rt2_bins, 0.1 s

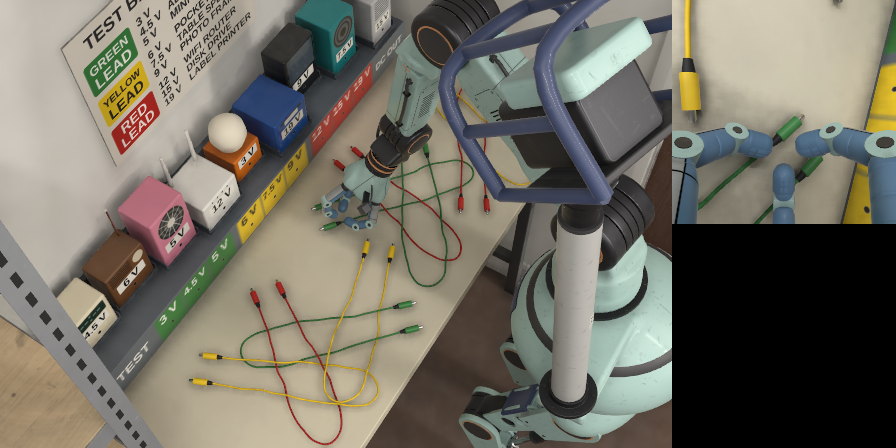R 454 53 30, 33 46 -82, 94 -18 28, 21, tips 0 -19 132, 16 9 133, -16 9 133. Base. Camera -164 806 1541, 34 -41 -84, -83 -55 -7

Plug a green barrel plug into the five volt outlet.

0 129 129 123 128 128 128 216 128 128 128 128 128 128 128 128 128 128 128 128
